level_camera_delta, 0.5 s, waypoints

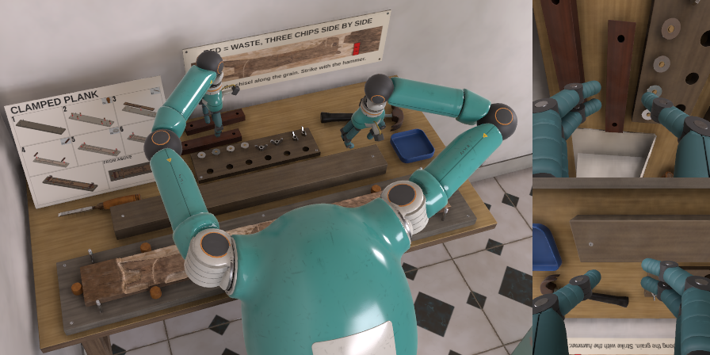R 268 1256 1193, -6 98 21, -94 2 -35, 45, tips 0 -32 145, 12 31 146, -12 30 146. L -151 1321 1306, -1 100 -1, 35 0 -94, 46, tips 0 32 145, 12 -31 147, -12 -31 147. Base. Camera 1376, 0 77 64, 100 0 0

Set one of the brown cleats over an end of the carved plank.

R500500500500500500501t500500500i500500500m500500500 L494562502500503500501t500500501i500500500m500500500 B500500500
